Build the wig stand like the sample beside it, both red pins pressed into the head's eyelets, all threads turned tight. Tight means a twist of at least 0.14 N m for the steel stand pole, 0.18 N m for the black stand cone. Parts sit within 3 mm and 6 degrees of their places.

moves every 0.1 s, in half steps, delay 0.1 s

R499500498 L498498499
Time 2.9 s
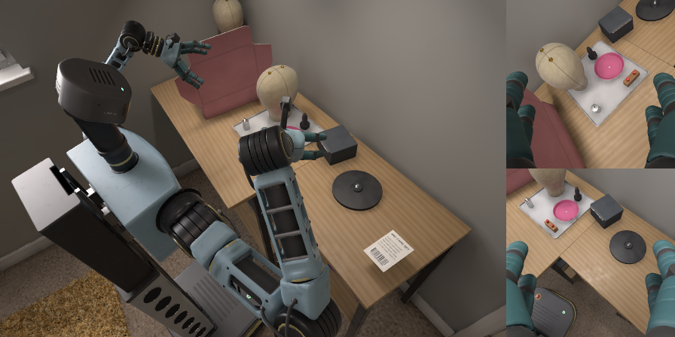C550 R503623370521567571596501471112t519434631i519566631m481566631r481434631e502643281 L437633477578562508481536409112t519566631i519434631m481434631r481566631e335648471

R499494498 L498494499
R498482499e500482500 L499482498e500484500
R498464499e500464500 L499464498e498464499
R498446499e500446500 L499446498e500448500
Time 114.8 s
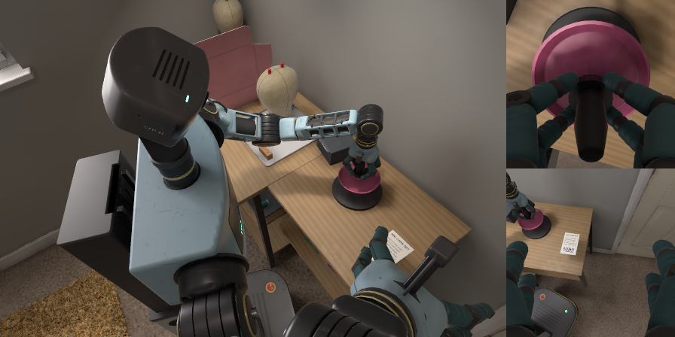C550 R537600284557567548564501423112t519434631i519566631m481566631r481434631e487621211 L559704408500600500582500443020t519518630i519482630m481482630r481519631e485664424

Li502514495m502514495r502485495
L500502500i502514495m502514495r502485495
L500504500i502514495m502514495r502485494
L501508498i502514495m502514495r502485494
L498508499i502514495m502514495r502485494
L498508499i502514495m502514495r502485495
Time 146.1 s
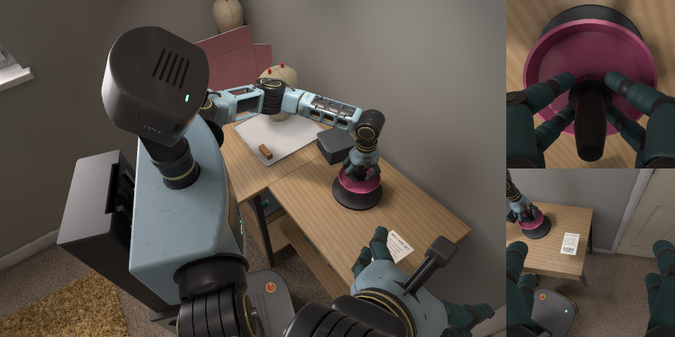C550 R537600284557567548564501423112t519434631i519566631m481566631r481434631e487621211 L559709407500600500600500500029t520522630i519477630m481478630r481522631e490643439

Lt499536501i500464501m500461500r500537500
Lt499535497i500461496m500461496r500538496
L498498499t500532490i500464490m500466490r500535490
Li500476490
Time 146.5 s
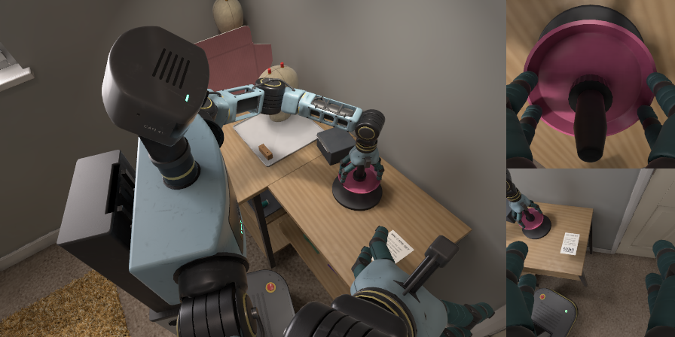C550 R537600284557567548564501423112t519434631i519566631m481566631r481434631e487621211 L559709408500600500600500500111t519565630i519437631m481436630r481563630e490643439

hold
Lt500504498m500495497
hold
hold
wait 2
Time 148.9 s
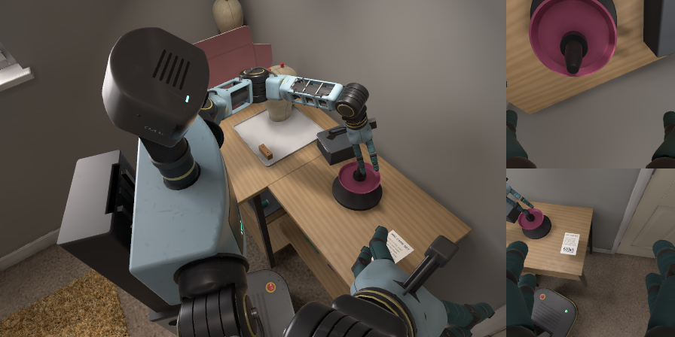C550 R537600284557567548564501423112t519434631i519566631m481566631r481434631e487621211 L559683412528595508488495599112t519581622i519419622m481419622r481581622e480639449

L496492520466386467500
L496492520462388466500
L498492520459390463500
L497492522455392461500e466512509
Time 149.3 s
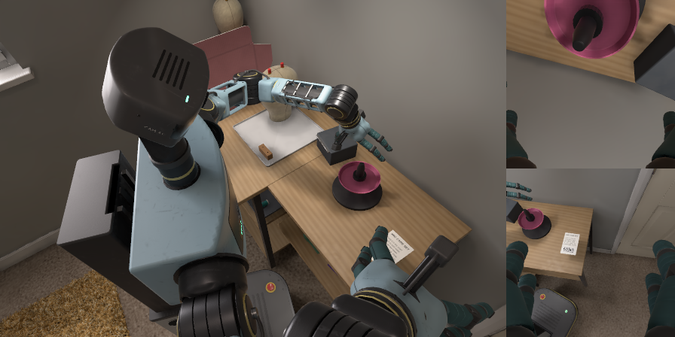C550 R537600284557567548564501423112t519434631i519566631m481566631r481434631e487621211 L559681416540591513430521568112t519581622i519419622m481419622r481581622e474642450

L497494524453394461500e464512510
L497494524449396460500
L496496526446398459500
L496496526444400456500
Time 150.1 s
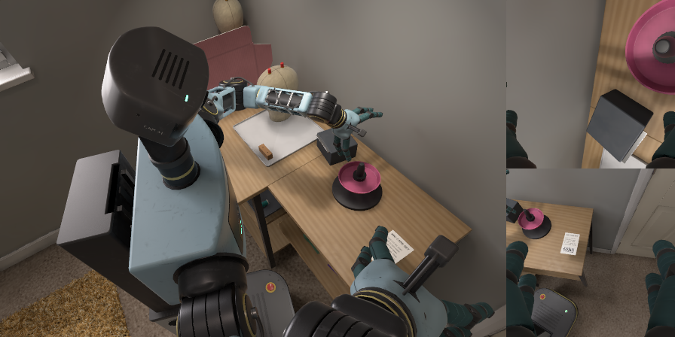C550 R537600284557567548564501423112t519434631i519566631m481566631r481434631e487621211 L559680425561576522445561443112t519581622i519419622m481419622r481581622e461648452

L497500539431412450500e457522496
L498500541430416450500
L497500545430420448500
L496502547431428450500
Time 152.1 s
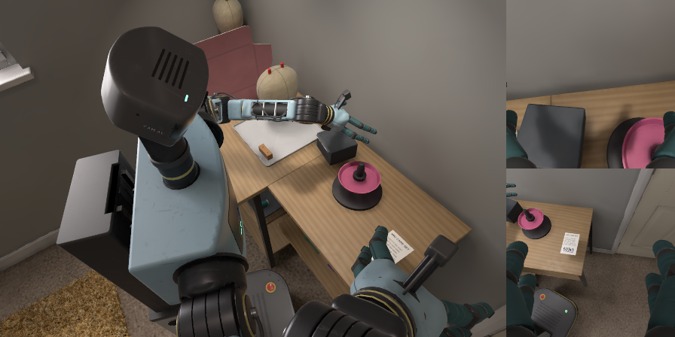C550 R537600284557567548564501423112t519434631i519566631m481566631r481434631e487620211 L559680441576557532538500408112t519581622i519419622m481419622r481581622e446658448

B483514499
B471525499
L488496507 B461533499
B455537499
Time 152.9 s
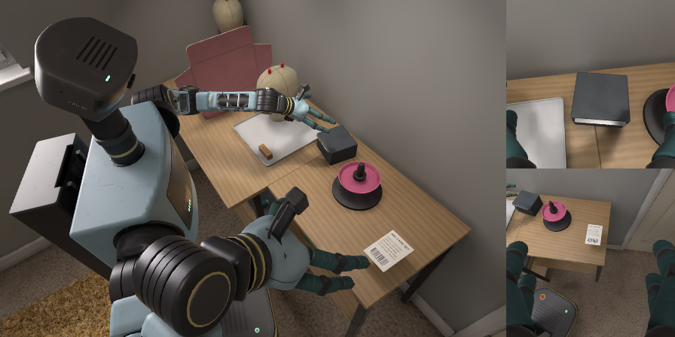C550 R505600300557567547563500423112t519434631i519566631m481566631r481434631e458621225 L529680457576557531538500407112t519581622i519419622m481419622r481581622e418658463

hold
hold
hold
hold
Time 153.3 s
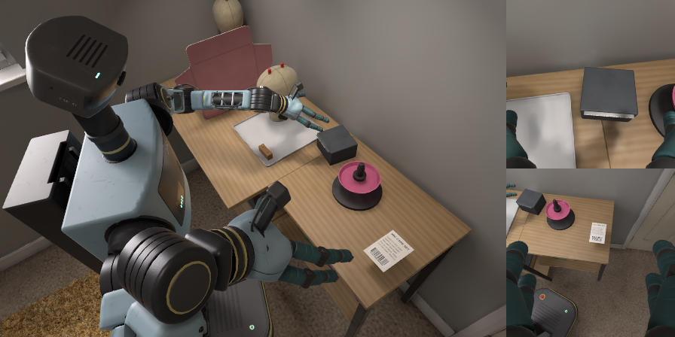C550 R503600301557567547563501423112t519434631i519566631m481566631r481434631e452621229 L527680458576557531538500407112t519581622i519419622m481419622r481581622e413658466

hold
hold
hold
hold
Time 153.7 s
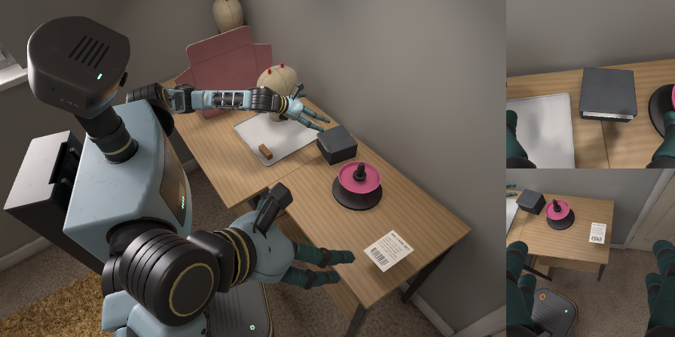C550 R503600302557567547563501423112t519434631i519566631m481566631r481434631e453621228 L526680458576557531538500407112t519581622i519419622m481419622r481581622e413658466

hold
hold
hold
L482504505500506500500
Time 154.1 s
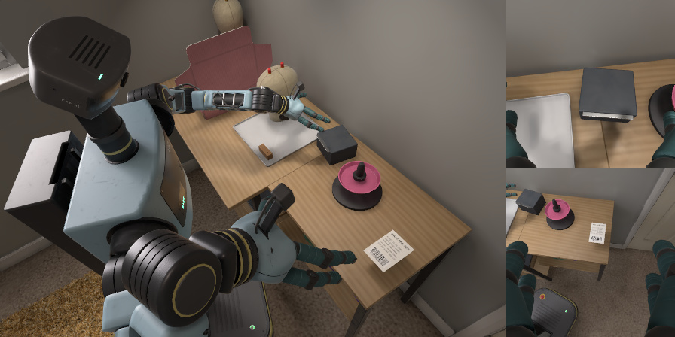C550 R503600301557567547563501423112t519434631i519566631m481566631r481434631e453620228 L527680458576557531538500407112t519581622i519419622m481419622r481581622e413658466

L466510511500512500500
L436520518501520496500
L415528518502526492500e388436519
L394534520507522483500e356470480
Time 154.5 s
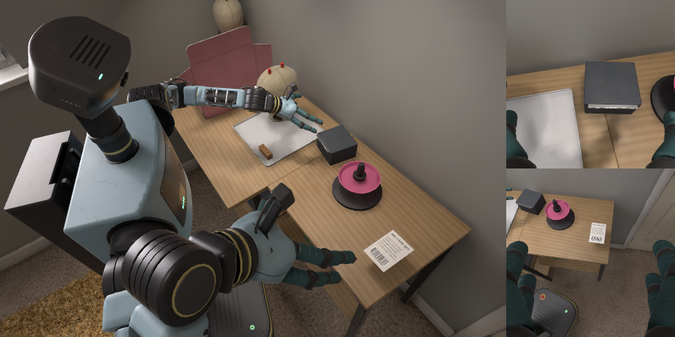C550 R503600302557567548564501423112t519434631i519566631m481566631r481434631e453621228 L520682460579556526531500405112t519581622i519419622m481419622r481581622e406653469

L381540527511514472500
L373546541515498465500
L374552552516488461500
L382556559515478463500
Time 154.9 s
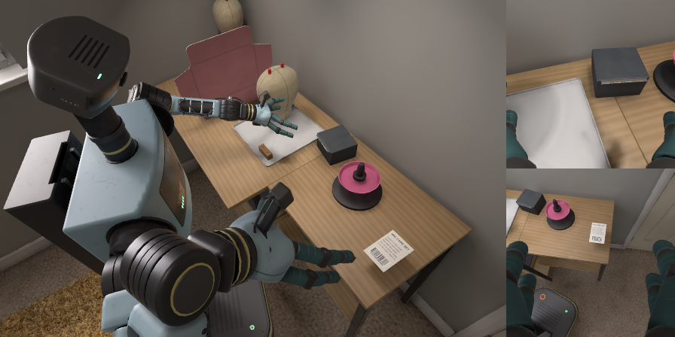C550 R503600302557567547564501423112t519434631i519566631m481566631r481434631e453621228 L501688464588541522523501403112t519581622i519419622m481419622r481581622e381651461

L399562559515472465500
L418564559512466466500
L435566558512462468500
L447566559509460471500
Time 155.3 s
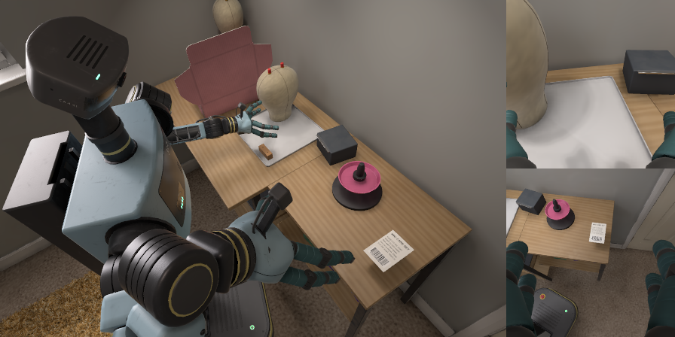C550 R503600301557567547563501423112t519434631i519566631m481566631r481434631e453620228 L484697475590520539539502408112t519581622i519419622m481419622r481581622e367665428

L457568560509460476500
L463574566505460483500
L470580570503460490500
L477570562499466496500
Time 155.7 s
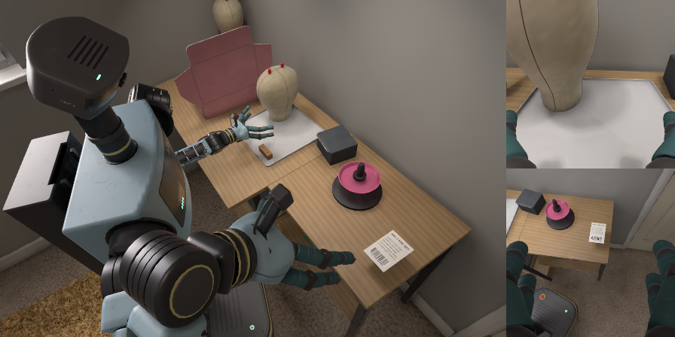C550 R503600301557567547563501423112t519434631i519566631m481566631r481434631e453620228 L476709487581506559559501419112t519581622i519419622m481419622r481581622e381677404

L486556548500474500500
L493532529500484500500
L497516516
L498504506498496499500
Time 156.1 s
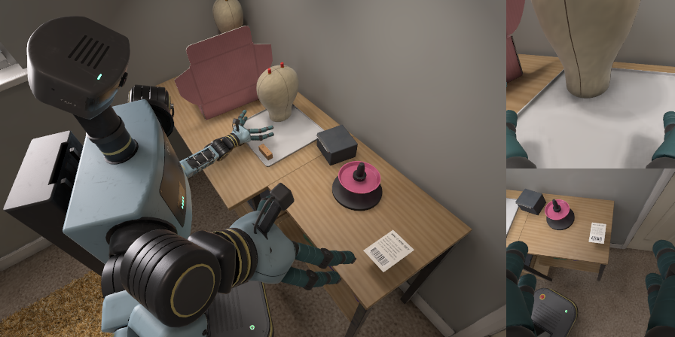C550 R503600301557567547563501423112t519434631i519566631m481566631r481434631e453620228 L474718494572504569569500428112t519581622i519419622m481419622r481581622e394682400

hold
hold
hold
hold
L499500504
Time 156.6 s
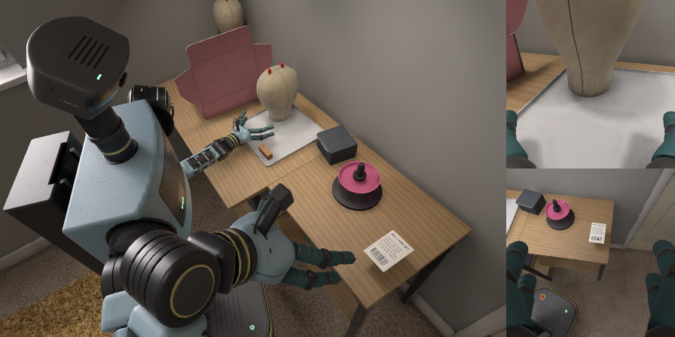C550 R503600301557567547563501423112t519434631i519566631m481566631r481434631e453620228 L474718495571505570570500429112t519581622i519419622m481419622r481581622e395683400

hold
L499500504
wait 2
L509502511
L522504523
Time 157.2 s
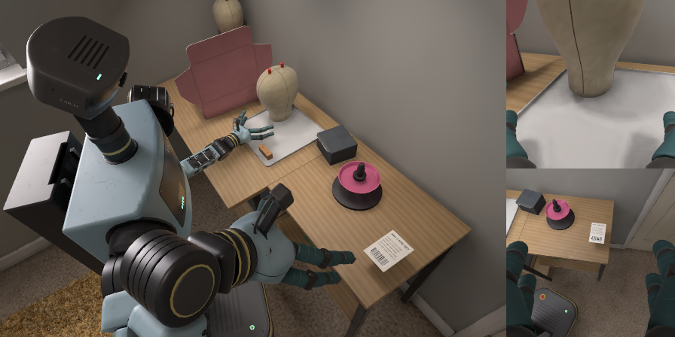C550 R503600301557567547563501423112t519434631i519566631m481566631r481434631e453620228 L474718495571505570570500429112t519581622i519419622m481419622r481581622e395683400

L543508544501500502500
L558510557e555516552
L563508563
L561504562
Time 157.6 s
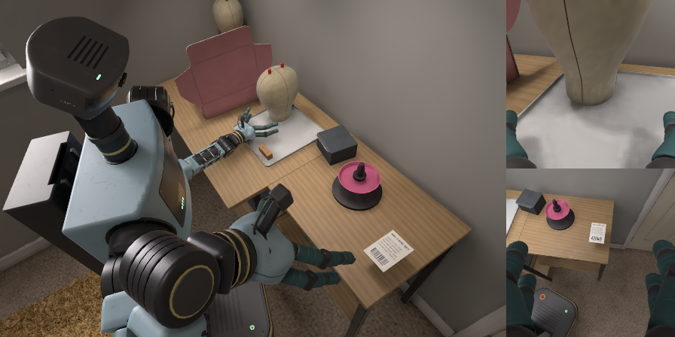C550 R503600301557567547563501423112t519434631i519566631m481566631r481434631e453620228 L480719501571505570570501429112t519581622i519419622m481419622r481581622e400685406

L556502557
L551500551
L543500544
L533500535
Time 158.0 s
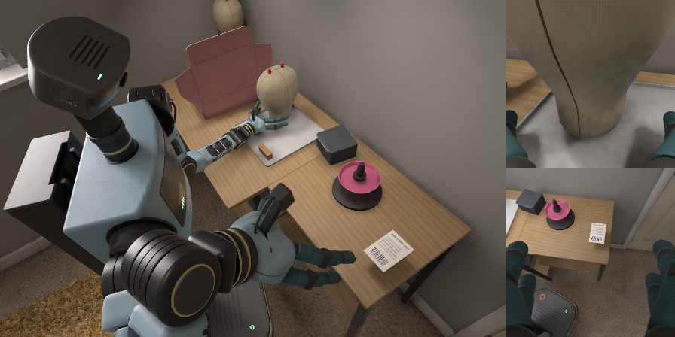C550 R503600301557567547563501423112t519434631i519566631m481566631r481434631e453620228 L490720511571505570570501429112t519581622i519419622m481419622r481581622e410686416

L520500523
hold
hold
hold
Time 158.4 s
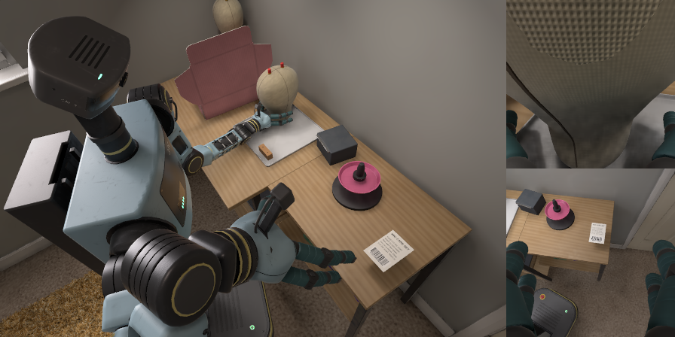C550 R503600302557567547563501423112t519434631i519566631m481566631r481434631e453620228 L495720516571505570570501429112t519581622i519419622m481419622r481581622e415685421

hold
hold
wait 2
L499498498
hold
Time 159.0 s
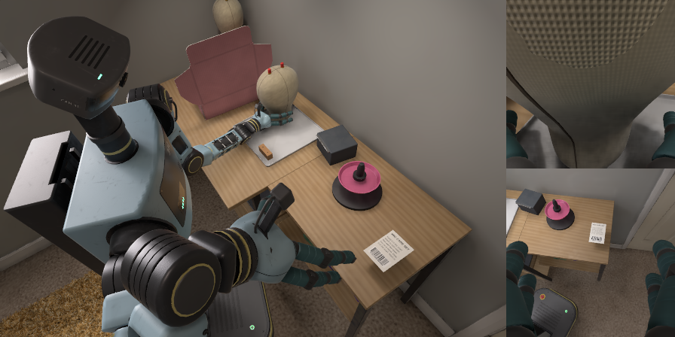C550 R503600302557567547563501423112t519434631i519566631m481566631r481434631e453620228 L495720516571505570570501429112t519581622i519419622m481419622r481581622e415685421

hold
L498500499
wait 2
Lt500489507i500513508m500512508r500488508
hold
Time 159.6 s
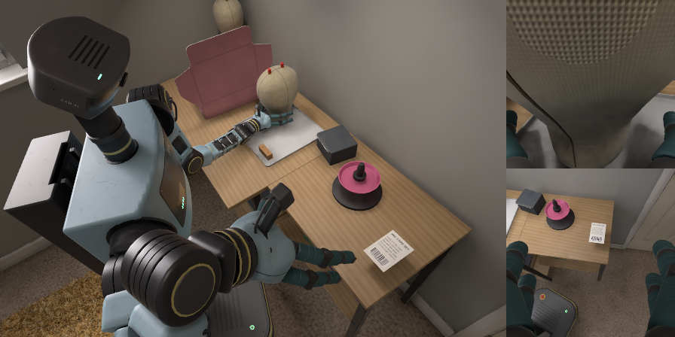C550 R503600302557567547563501423112t519434631i519566631m481566631r481434631e453620228 L495720516571505570570501429112t519581622i519419622m481419622r481581622e415685421

Lt500487508i500513508m500512508r500488508
Lt500488504i500512504m500512504r500488504
Lt500488502i500511502m500512502r500488502
Lt500489501i500511501m500511501r500489501
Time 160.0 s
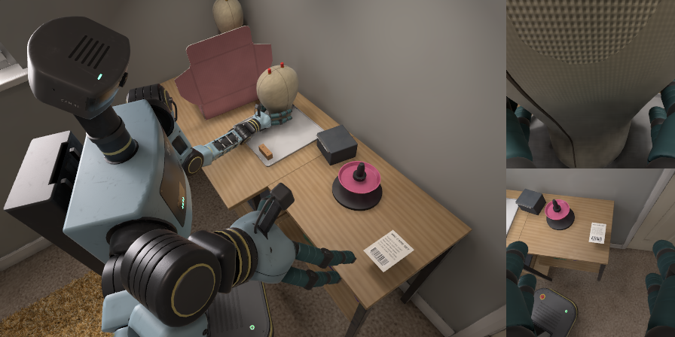C550 R503600302557567547563501423112t519434631i519566631m481566631r481434631e453620228 L495720516571505570570501429112t519567630i519433630m481432630r481568630e415685421

Lt500488500i500503500m500513500r500487500
Lt500499501i500502501m500506501r500494501
Lt500492502i500515503m500511502r500489502
Lt500485503i500530504m500521503r500479503
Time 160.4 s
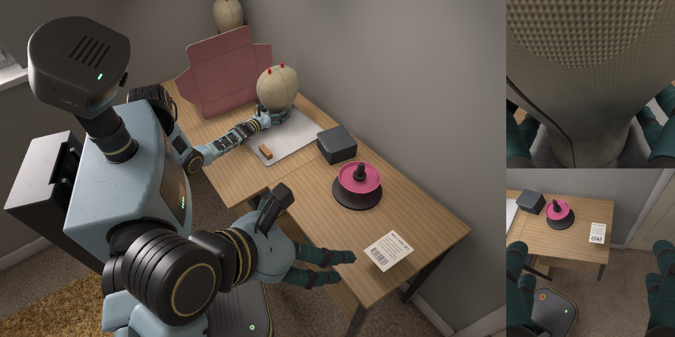C550 R503600302557567547563501423112t519434631i519566631m481566631r481434631e453620228 L495720516571506570570501429104t519558631i519438630m481446631r481554631e415685421

Lt500477502i500537502m500529501r500470501
Lt500477502r500473500
L498490499m500525500
L498478499
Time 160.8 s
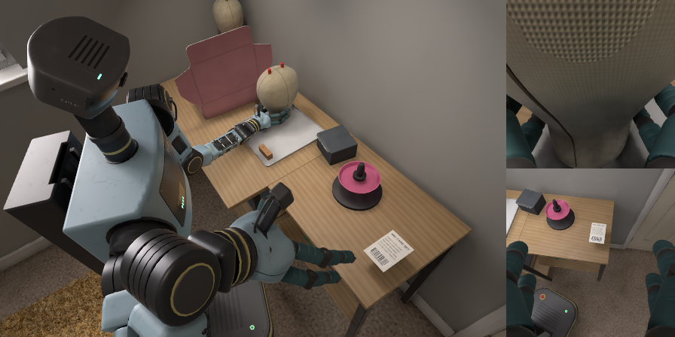C550 R503600302557567547563501423112t519434631i519566631m481566631r481434631e453620229 L495720516571506570570501429099t519557631i519442631m481451633r481550633e414685421

L501454498
L504424495501498498500
L512404483
L526398468501498498500
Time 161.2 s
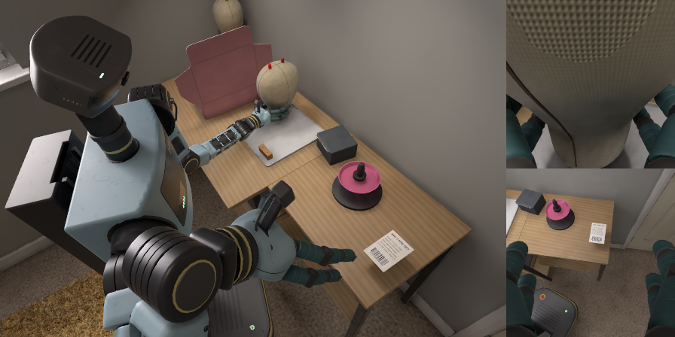C550 R503600302557567547563501423112t519434631i519566631m481566631r481434631e453620228 L495713516571506571571500429099t518557631i519442631m481451633r481550633e411685420

L542402452
L548412444502502499500
L553418436502512499500
L554424433503522497500
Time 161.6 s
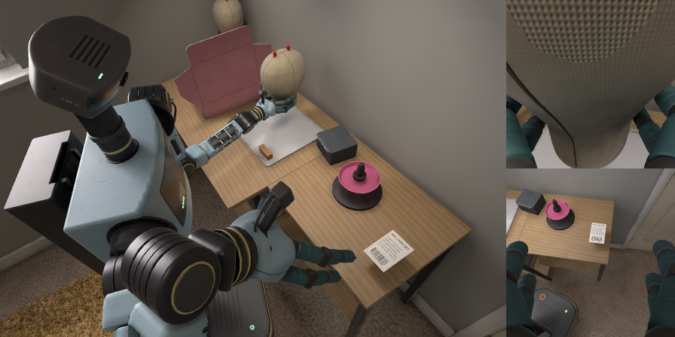C550 R503600302557567547563501423112t519434631i519566631m481566631r481434631e453620228 L502697508570507571571500429099t518557631i519442631m481451633r481550633e408686417

L553430428501532496500
L553436426501538496500e452480577
L555444421501540498500e455472589
L556450419500542500500
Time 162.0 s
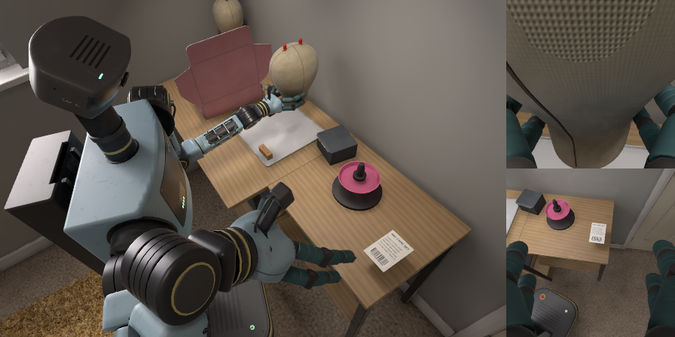C550 R503600302557567547563501423112t519434631i519566631m481566631r481434631e453621228 L512686496582506557558500418099t518557631i519442631m481451633r481550633e402684423

L555454414502542501500
L553458414501542498500
L554462412501542498500
L552464411501542498500
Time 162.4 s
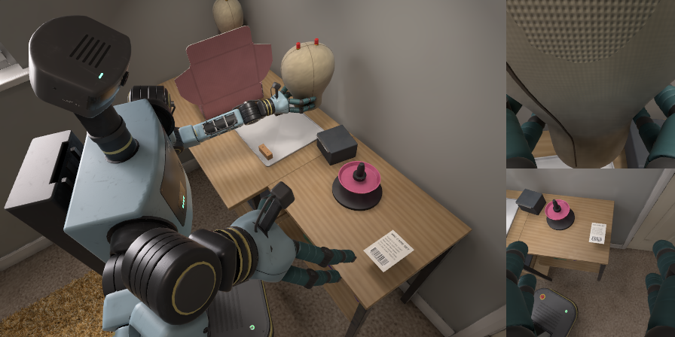C550 R503600302557567547563501423112t519434631i519566631m481566631r481434631e453621228 L523679481593506537537500407099t518557631i519442631m481451633r481550633e398679437

L552468409501542498500
L550472409501542498500
L551478407501544498500
L549480406501546498500
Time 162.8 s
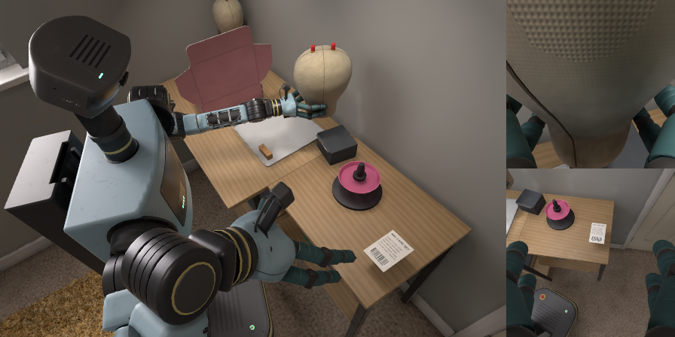C550 R503600302557567547563501423112t519434631i519566631m481566631r481434631e453621228 L532675465599505513513500401099t518557631i519442631m481451633r481550633e401673449

L547484406501546498500
L545488407501546498500
L543490406501548498500
L542492410500548500500
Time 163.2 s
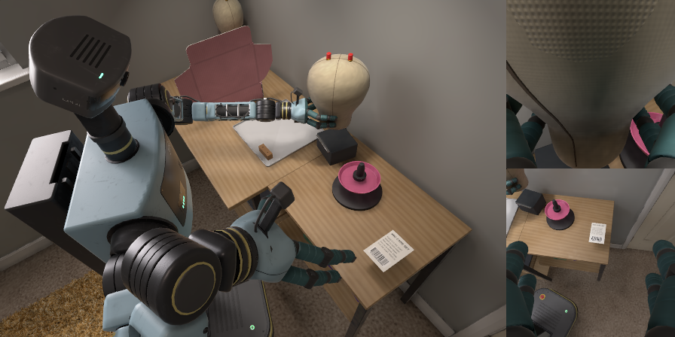C550 R503600302557567547563501423112t519434631i519566631m481566631r481434631e453621228 L541673447599505487487500401099t518557631i519442631m481451633r481550633e409665460

L539496413500548500500
L535500419500548500500e586446526
L534502421501548498500e588456512
L532504422502548499500
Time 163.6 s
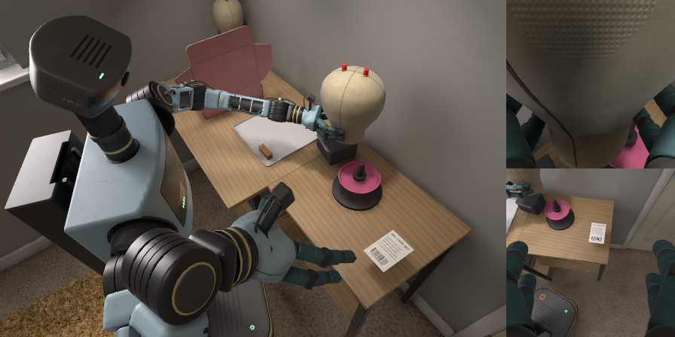C550 R503600302557567547563501423112t519434631i519566631m481566631r481434631e453621228 L548674431591505460460499409099t518557631i519442631m481451633r481550633e422655467

L532506422502546501500
L529508423500544500500
L526508433500538500500
L521508446501528498500
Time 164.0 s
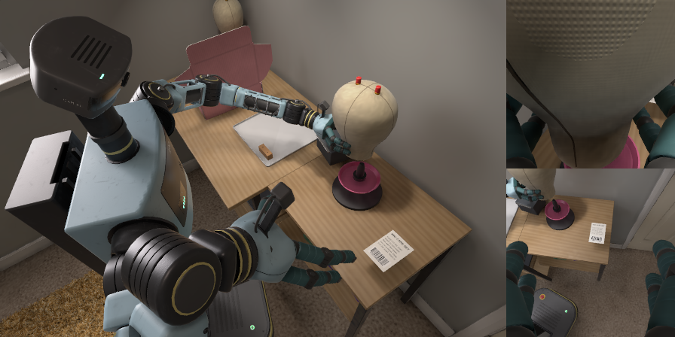C550 R503600302557567547563501423112t519434631i519566631m481566631r481434631e453621228 L554676417577505437436500423099t518557631i519442631m481451633r481550633e437650466

L513504462501518498500
hold
Lt501477502i499535502m499524500r499474500
L496494499500500500500
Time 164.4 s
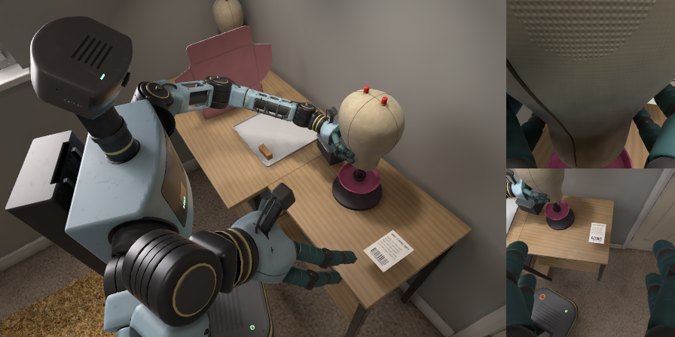C550 R503600302557567547563501423112t519434631i519566631m481566631r481434631e453621228 L556677410570505429428500430099t518557631i519442631m481451633r481550633e446650462

hold
hold
L500510500
L502526501
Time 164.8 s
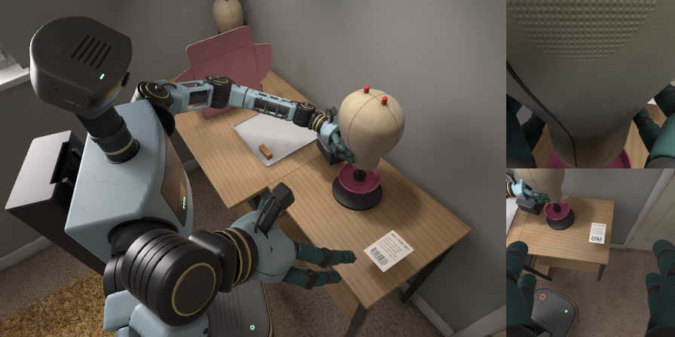C550 R503600302557567547563501423112t519434631i519566631m481566631r481434631e453621228 L556677410570505429429500430099t519557631i519442631m481451633r481550633e446650462

L500540500
L500544500i499535502m499524500r499474500
L498544499i499535502m499524500r499474500
L496546499i499535502m499524500r499474500
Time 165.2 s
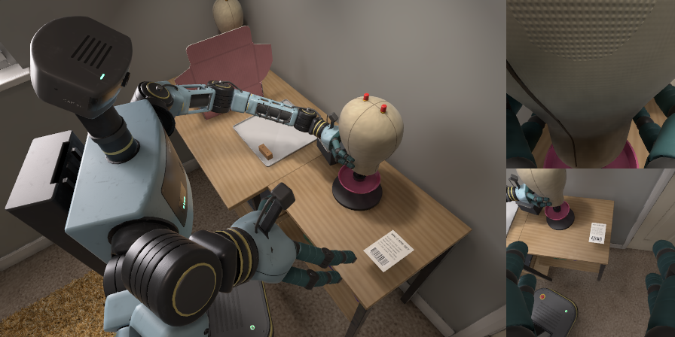C550 R503600302557567547563501423112t519434631i519566631m481566631r481434631e453621228 L557685410570505429428500430099t519557631i519442631m481451633r481550633e447653459

L496546499i499535502m499524500r499474500
L496544499i499535502m499524500r499474500
L498538501i499535502m499524500r499474500
L498528499i499535502m499524500r499474500
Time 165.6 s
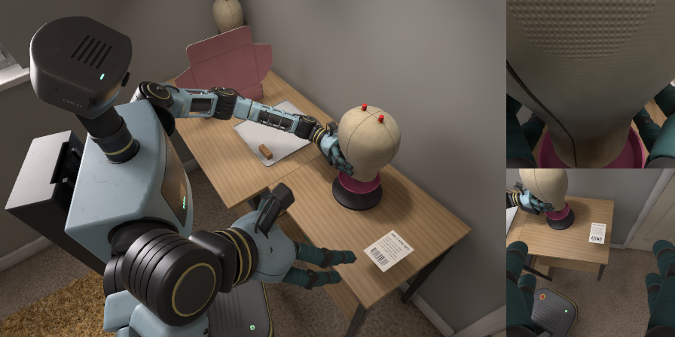C550 R503600302557567547563501423112t519434631i519566631m481566631r481434631e453621228 L557693410570505428428500430099t519557631i519442632m481451633r481550633e449657454

L496520499i499535502m499524500r499474500
L496514499i499535502m499524500r499474500
Li499535502m499524500r499474500
Li499535502m499524500r499474500
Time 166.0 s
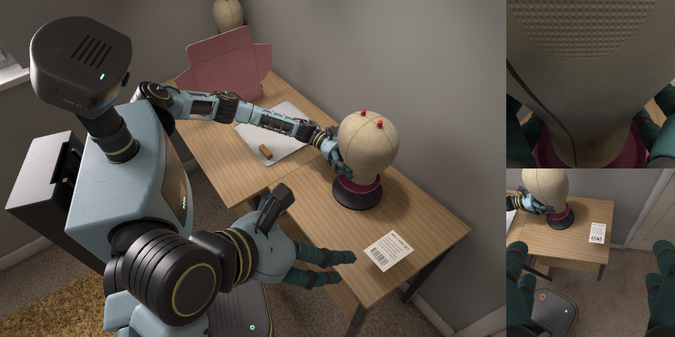C550 R503600302557567547563501423112t519434631i519566631m481566631r481434631e453621228 L557697410570505429429500430099t519557631i519442631m481451633r481550633e450659452

Li499536502m499524500r499474500
L498502501i499536502m499524500r499474500
Li499536502m499524500r499474500
Li499536502m499524500r499474500
L498496499i499536502m499524500r499474500
Li499536502m499524500r499474500
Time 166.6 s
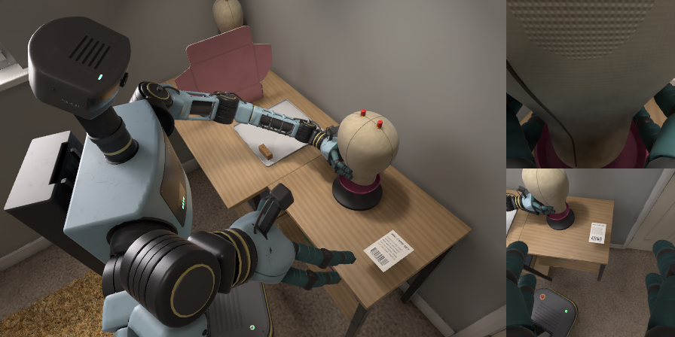C550 R503600301557567547563501423112t519434631i519566631m481566631r481434631e453621228 L557697410570505429428501430099t519557631i519442632m481451633r481550633e450659451

Lt500476502i499536502m499524500r499474500
Li499536502m499524500r499474500
Lt501477502i499536502m499524500r499474500
Li499536502m499524500r499474500
Li499536502m499524500r499474500
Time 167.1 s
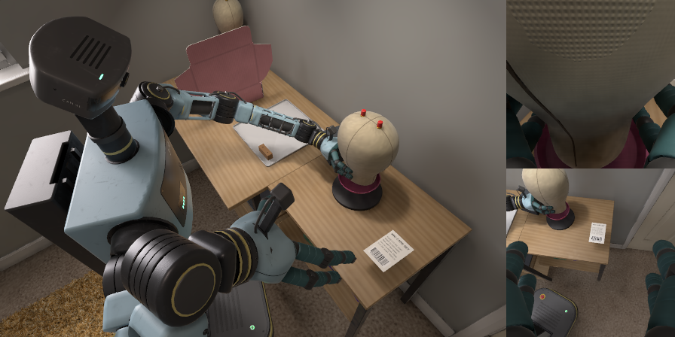C550 R503600301557567547563501423112t519434631i519566631m481566631r481434631e453621228 L557697410570505429429500430099t519557631i519442632m481451633r481550633e450659452

Li499536502m499524500r499474500
Lt500478502i499534502m499523500r499475500
L498498499500500500500t500489502i499516503m499511501r499488501
Lt500501500i500499500m500499500r500501500
Lt500502500i500498500m500498500r500502500
Lt500504500i500496500m500496500r500504500
Lt500511498i500489497m500485498r500515498
Lt500524489i500475487m500471490r500528490
Lt500518490i500481489m500475489r500525489
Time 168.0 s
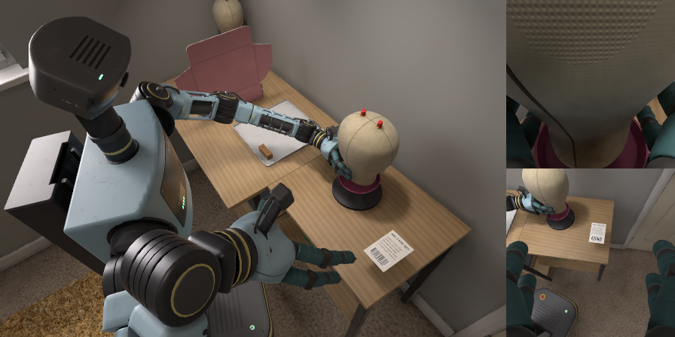C550 R503600301557567547563501423112t519434631i519566631m481566631r481434631e453621228 L557697410570505429429500430112t519566630i519433630m481441632r481560632e450658451

Lt500510493i500490493m500483491
hold
hold
L489500507
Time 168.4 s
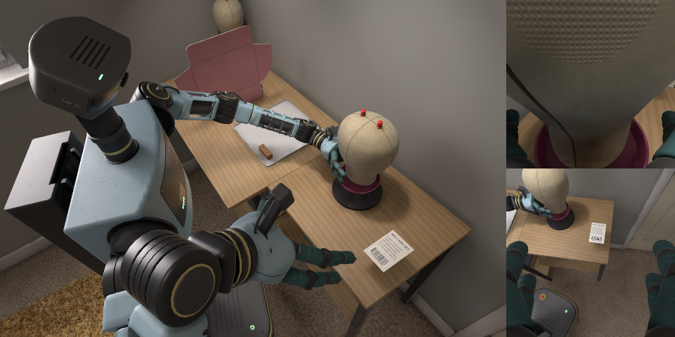C550 R503600301557567547563501423112t519434631i519566631m481566631r481434631e453621228 L557697410570505429429500430112t519581621i519419621m481420623r481580622e450658451

L480502519m500499499
L464502535
L452500548
L440496559503500503500
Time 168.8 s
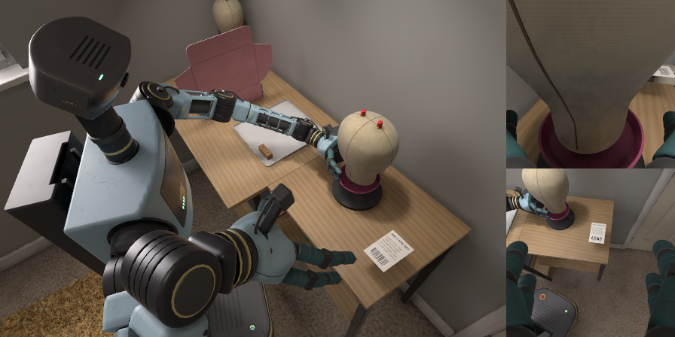C550 R503600301557567547563501423112t519434631i519566631m481566631r481434631e453621228 L553697413570505429429500430112t519581621i519419621m481419622r481581622e448658454

L432492567510500509500
L429488570516500515500
L431486569523502521500
L440488559522502523500
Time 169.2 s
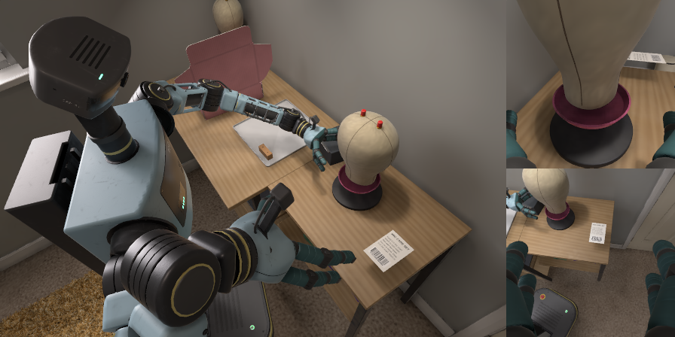C550 R503600302557567547564501423112t519434631i519566631m481566631r481434631e453621228 L542696425570514430429500430112t519581621i519419621m481419622r481581622e438654464

L455488545517502520500
L470494529511500512500
hold
hold
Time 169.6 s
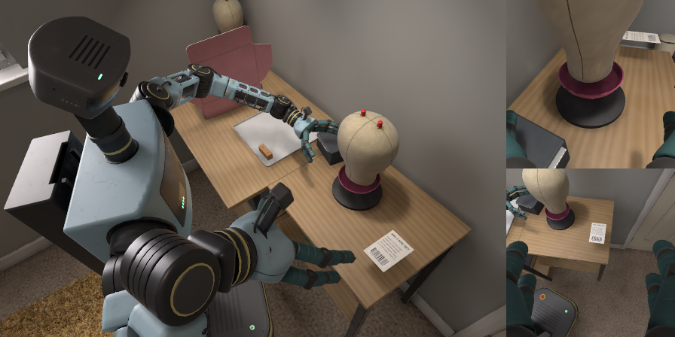C550 R503600302557567547563501423112t519434631i519566631m481566631r481434631e453621228 L535695432567528432429500430112t519581621i519419621m481419622r481581622e431644472

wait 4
L498496499
hold
hold
hold
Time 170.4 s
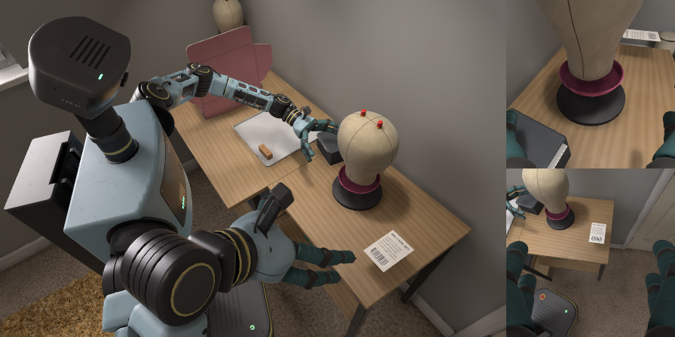C550 R503600302557567547563501423112t519434631i519566631m481566631r481434631e453621228 L535695432567528432429500430112t519581621i519419621m481419622r481581622e430643472

hold
hold
hold
hold
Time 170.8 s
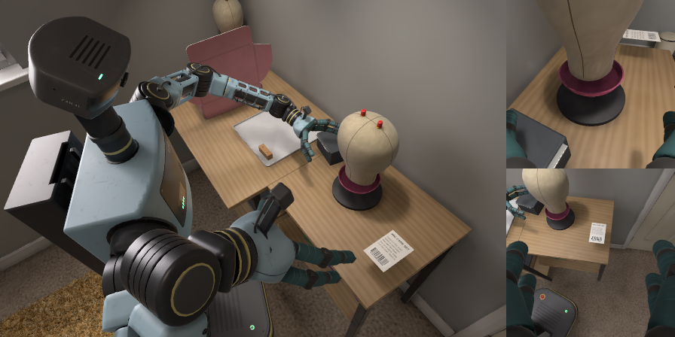C550 R503600302557567547563501423112t519434631i519566631m481566631r481434631e453621228 L535695432567528432429500430112t519581621i519419621m481419622r481581622e430643472

hold
hold
hold
hold
